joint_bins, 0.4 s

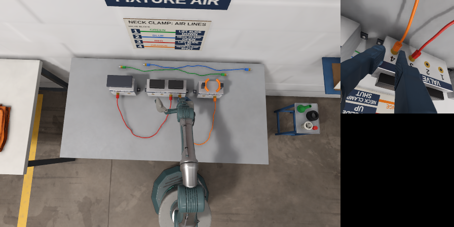R joints 18 24 90 4 36 -8, 686 -205 104, 49 -12 -87, 22 98 -1, 24. Torso joints 17. Base. Camera 440 -49 1310, 16 -6 -99, -33 -94 0

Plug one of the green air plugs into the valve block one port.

148 121 121 173 153 28 68 128 128 128 128
